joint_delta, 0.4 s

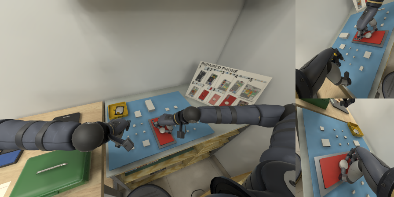R joints 74 70 -101 130 56 -37 22, 403 -178 920, 0 3 -100, 65 76 3, 16, tips 18 25 107, 17 68 108, 6 44 67, -10 42 59, -22 41 53. L joints 86 36 -94 141 47 -79 78, 369 32 1014, 0 0 -100, -86 51 0, 28, tips 16 -17 107, 16 -77 107, 6 -43 74, -10 -40 66, -21 -39 60. Torso joints 740. Base. Camera 131 -20 1458, 71 -18 -68, -24 -97 0

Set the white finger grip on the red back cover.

R494497498495494505500499t500500500i500499500m500500500r500499501l500500501 L500500500499500501499499t500500500i500500500m500500500r500499499l500500500 B500500500
